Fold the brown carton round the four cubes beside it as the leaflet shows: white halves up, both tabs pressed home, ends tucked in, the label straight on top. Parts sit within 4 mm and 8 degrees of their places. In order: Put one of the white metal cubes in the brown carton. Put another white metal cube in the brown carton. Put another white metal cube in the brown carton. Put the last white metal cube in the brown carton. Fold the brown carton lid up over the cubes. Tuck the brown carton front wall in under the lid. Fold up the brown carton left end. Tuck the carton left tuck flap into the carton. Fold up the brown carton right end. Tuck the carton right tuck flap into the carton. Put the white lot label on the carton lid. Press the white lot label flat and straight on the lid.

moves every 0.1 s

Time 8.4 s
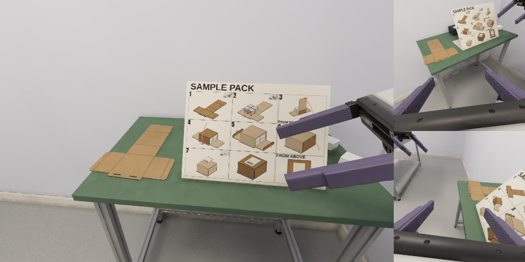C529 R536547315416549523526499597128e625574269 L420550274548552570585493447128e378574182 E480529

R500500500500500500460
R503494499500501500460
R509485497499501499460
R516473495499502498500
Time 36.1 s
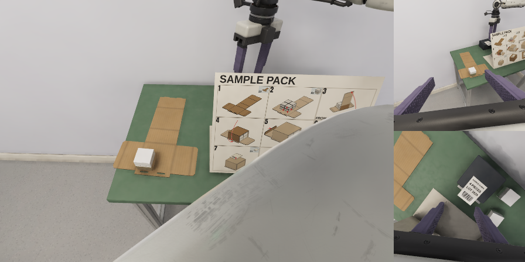C552 R543598380498599488587508548077e590523330 L410541254527552581596494472128e395566154 E464552

R553510502497507496500
R552511502498508496500
R550513502498508496500
R547517502498508496500
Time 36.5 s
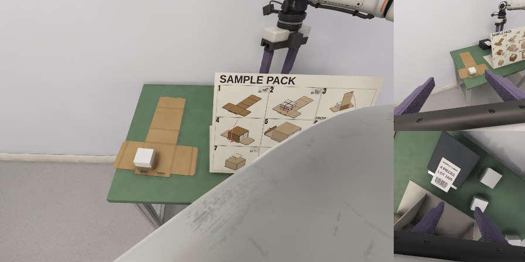C552 R566603381502599484593505538077e598527326 L410541254527552581596493472128e395566154 E464552

R542524501497508496500
R537529500497509496500
R530531499498509497500
R522528499499507497500e501511501
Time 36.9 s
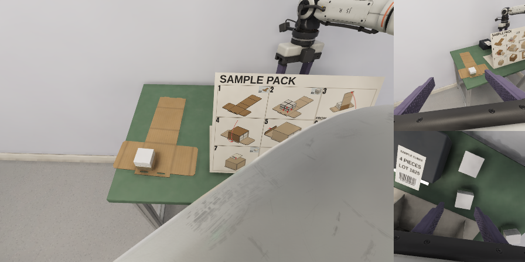C552 R581616381504598480597501525077e599531325 L410541254527552581596493472128e395566154 E464552

R511517500
R503506500500501499500
hold
hold
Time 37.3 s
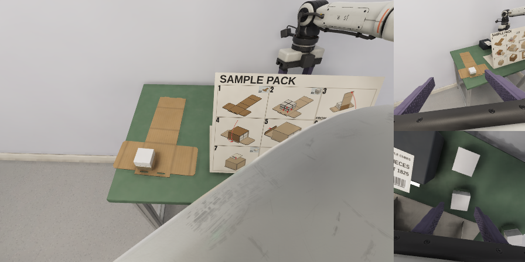C552 R583619381505598479597500523077e599533325 L410541254527552581596493472128e395566154 E464552

R500506501
R500513501500500500487
R499519500
R499521500
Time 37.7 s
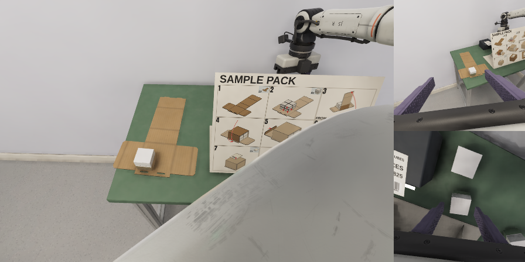C552 R582625381505598479597500523077e598534326 L410541254527552581596494472128e395566154 E464552

R500521501
R500519501
R500514500
R500508500
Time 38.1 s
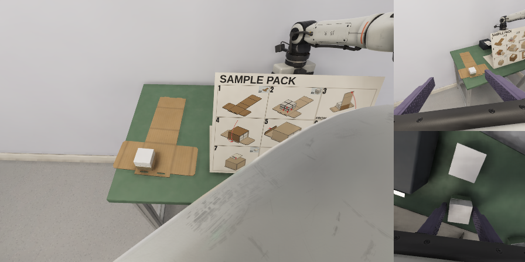C552 R583632381505598479597500523064e595536328 L410541254527552581596493472128e395566154 E464552

hold
R500501500
R500500500500500500479
hold
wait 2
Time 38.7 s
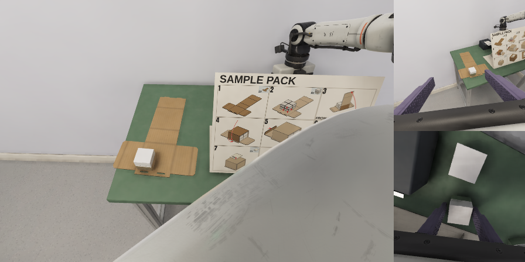C552 R583633381505598479597500523061e595537328 L410541254527552581596493472128e395566154 E464552

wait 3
R500500500500500500493
hold
hold
R500492500
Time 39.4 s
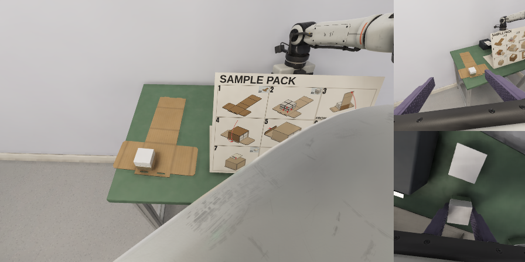C552 R583632381505598479597500523050e595537328 L410541254527552581596493472128e395566154 E464552

R499483500
R497472500
R494464500501501500500
R486462501501502500500
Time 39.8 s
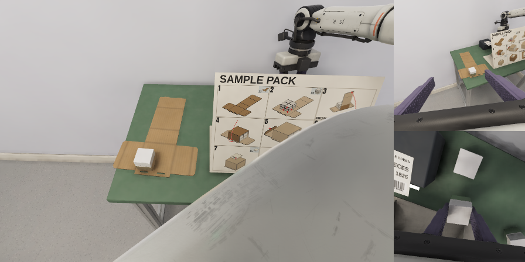C552 R580620382505598481598500522050e598534326 L410541254527552581596493472128e395566154 E464552

R477463501501503500500
R468465501501504500500
R462467501501505501500
R459469501501505501500e488489508
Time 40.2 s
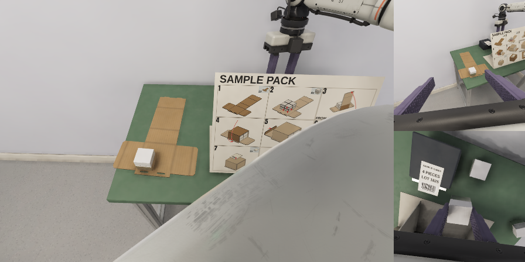C552 R566605382503598482599500516050e598530326 L410541254527552581596494472128e395566154 E464552

R457472500501505500500e485487509
R456476498501504500500e483487510
R455481497501504500500
R454485496500504501500
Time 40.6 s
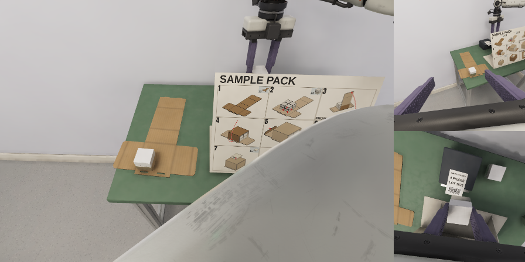C552 R547595381502599484600499509050e590525330 L410542254527552581596494472128e395566154 E464552

R453488495500503501500
R453493493500502500500
R452496492499502500500
R451501490
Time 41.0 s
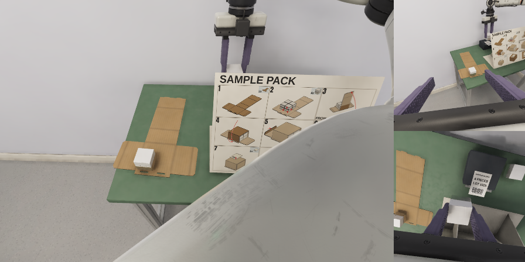C552 R526593378501598483600500506050e579523335 L410542254527552581596494472128e395566154 E464552

R450504489499501501500
R451507486498501500500
R452508485498501500500e467499507
R453510483499502501500e470498505
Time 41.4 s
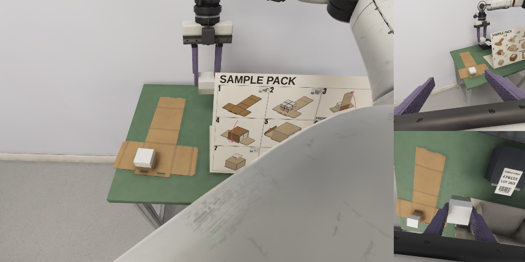C552 R504597371501598480600500504050e565522339 L410542254527552581596494472128e395566154 E464552

R455511480499502501500
R458512477499502500500
R459513476499503500500
R460515473500503501500
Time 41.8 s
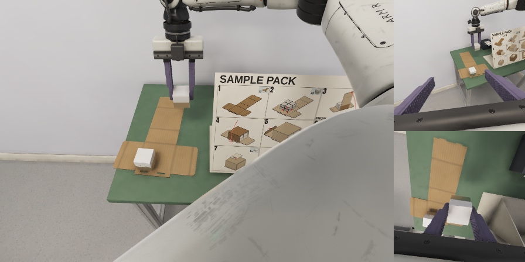C552 R486603361500598479600499500050e552524340 L410542254527552581596493472128e395566154 E464552

R462516471500503501500
R464517469500504500500
R465518467500504500500
R467518466500504500500
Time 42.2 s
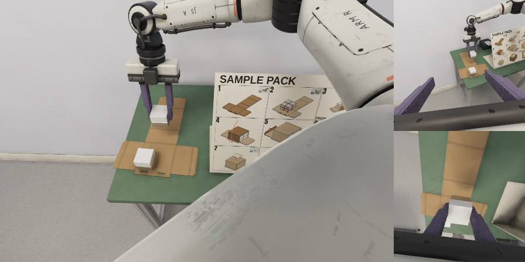C552 R470611347499598479600499494050e542527340 L410542254527552581596493472128e395566154 E464552

R469517467500504501500
R476513475500503501500
R484508484e485500497
R493503492500501500500
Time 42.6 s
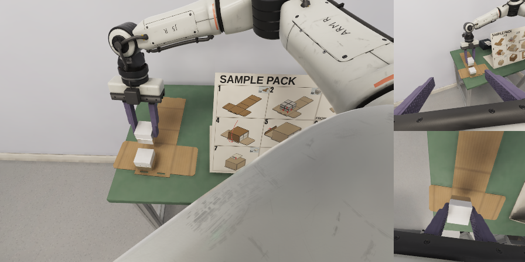C552 R461617337498598479600500491050e533529339 L410542254527552581596493472128e395566154 E464552

hold
R500499500
hold
hold
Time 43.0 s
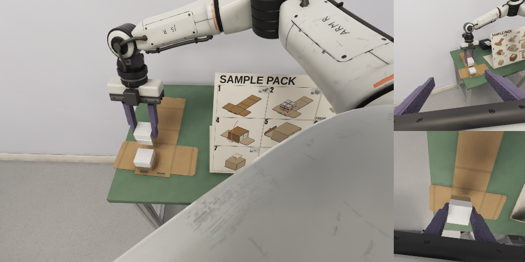C552 R461617337498598480600500490050e533528338 L410542254527552581596493472128e395566154 E464552

R500502500
R500506500
R500512499
R499517499
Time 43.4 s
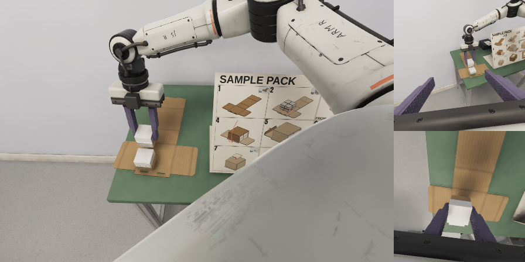C552 R461620337498598479600500490050e532530338 L410542254527552581596493472128e395566154 E464552

R500520500
R500521500
R500520499
R500515499
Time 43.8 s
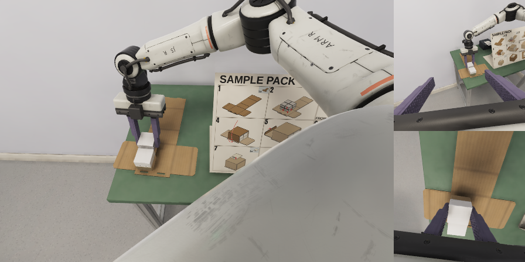C552 R460630336498598479600500490050e530535338 L410542254527552581596493472128e395566154 E464552

R500510499
R500505499
R500502499
hold
hold
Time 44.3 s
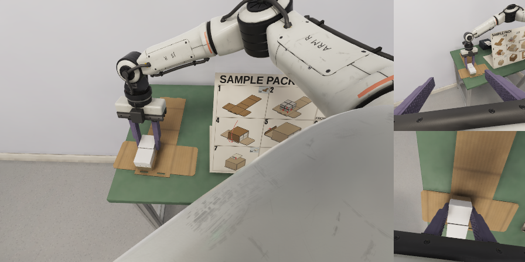C552 R460632336498598480600500490050e530537338 L410542254527552581596494472128e395566154 E464552

R500500500500500500512
hold
hold
hold
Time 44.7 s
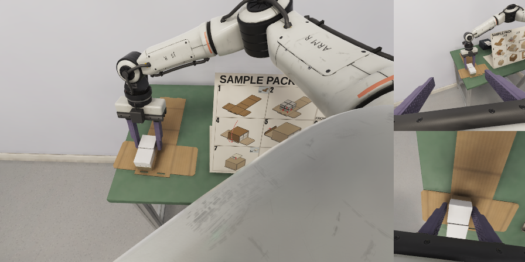C552 R460632336498598480600500490062e530537338 L410542254527552581596494472128e395566154 E464552

R500498500500500500512
R500492500
R501484500
R502474502
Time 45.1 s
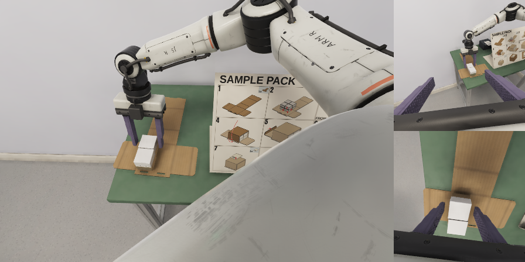C552 R461627336498598480600500490074e531535338 L410542254527552581596493472128e395566154 E464552

R505468507
R512469517501499500500
R519473528503499500500
R524477536504499500500
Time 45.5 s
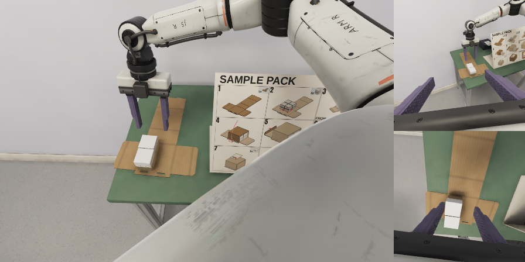C552 R467614345498599483600501491074e537528339 L410542254527552581596493472128e395566154 E464552

R528479540504499499500
R530480541504499499500
R531481540504498500500
R534483536505498500500
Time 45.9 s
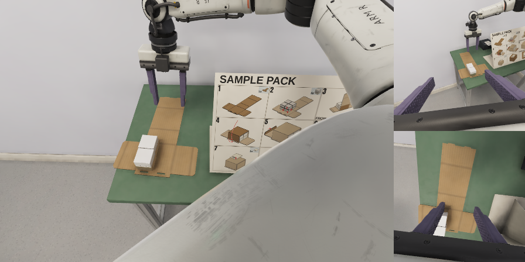C552 R480605363498599489600501494074e547524340 L410542254527552581596493472128e395566154 E464552

R536485533505499499500
R538488529505499499500e526492498
R541489526506498499500e531491496
R544491523506498499500e534494495
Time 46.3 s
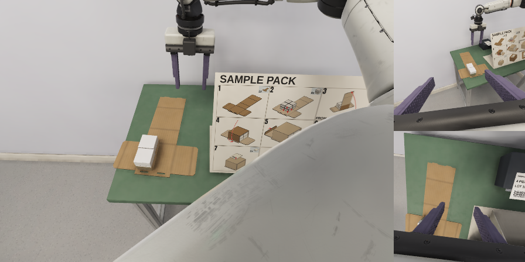C552 R497600375499600497600501496074e560521339 L410542254527552581596493472128e395566154 E464552

R546493520506499500500
R548495516506499500500
R550496513506498499500
R552498511506498499500
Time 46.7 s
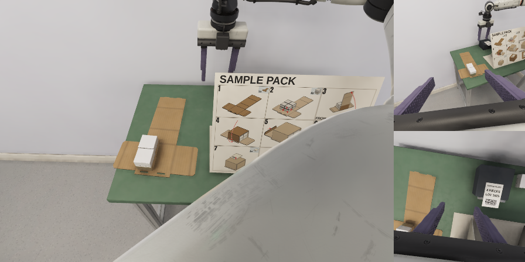C552 R518598382499600506600501499074e578521336 L410542254527552581596493472128e395566154 E464552

R554499510506498499500
R554499510506498499500
R553500509506498499500
R552501510506498499500
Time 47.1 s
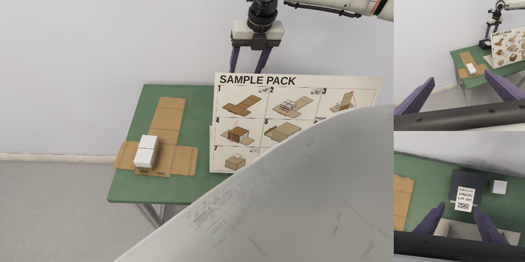C552 R542598387499599516600501502074e596526327 L410542254527552581596493472128e395566154 E464552

R550503512505499500500
R546508515504499500500
R542513517504499499500
R537519520504499499500
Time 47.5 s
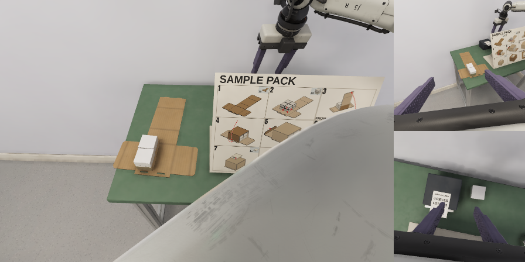C552 R561602394499597522600501504074e607532319 L410542254527552581596493472128e395566154 E464552

R533523522
R529529525
R524532527501500500500
R517528524
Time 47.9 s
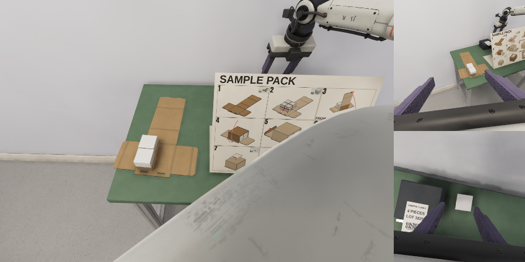C552 R574615405498597523600500505074e604533321 L410542254527552581596493472128e395566154 E464552

R511521517
R505511509501500499500
hold
hold
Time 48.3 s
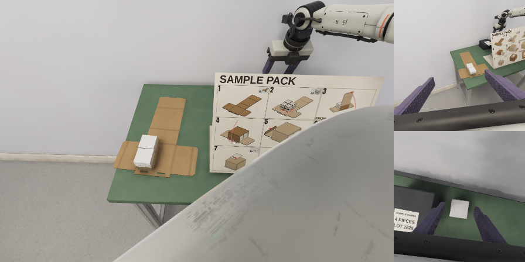C552 R575619408499597524600500505074e601533324 L410542254527552581596494472128e395566154 E464552

hold
R500507500
R500514500500500500490
R500519500
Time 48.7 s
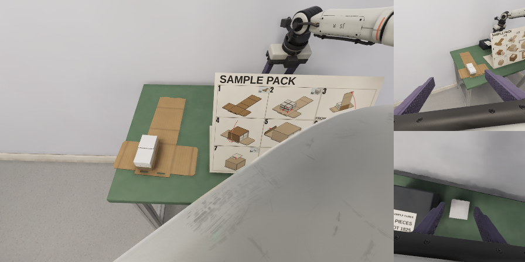C552 R575623408499597524600500505074e600534324 L410542254527552581596493472128e395566154 E464552

R500520500500501500500
R499520500
R499519500
R500514500
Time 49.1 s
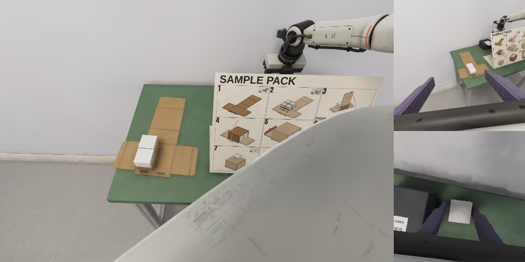C552 R575631408500597524600500504064e598536326 L410542254527552581596493472128e395566154 E464552

R500508500
R500503501
hold
hold
R500500500500500500479
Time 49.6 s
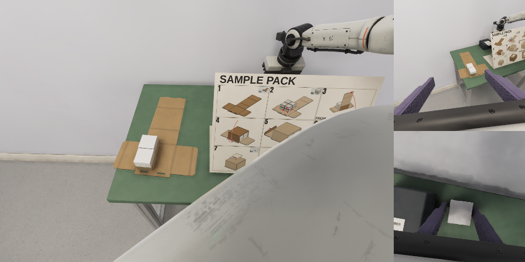C552 R575633408499597524600500504064e597536327 L410542254527552581596494472128e395566154 E464552

hold
hold
hold
hold
hold
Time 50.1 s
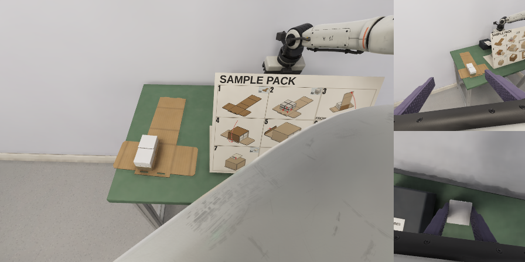C552 R575633408499597524600500504050e597536327 L410542254527552581596494472128e395566154 E464552

R500492498500500500493
R500482496
R498470496500499501500
R495461495500498501500
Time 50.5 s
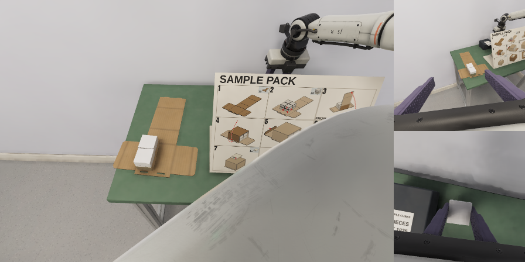C552 R575624407499597524600500505050e600535324 L410542254527552581596493472128e395566154 E464552

R486458496500494500500
R477459497500490500500e502491497
R468461497500486500500e496489502
R461465497500484500500
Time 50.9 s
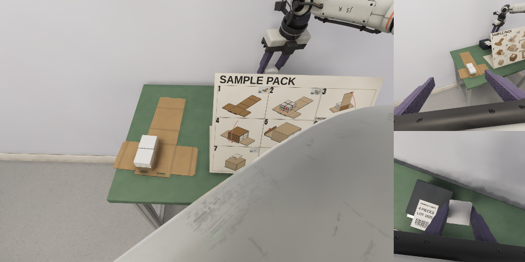C552 R564606405495597524598500522050e602531323 L410542254527552581596494472128e395566154 E464552

R457470496500483500500
R455475493500483500500
R454481491500485500500
R452486489500485500500
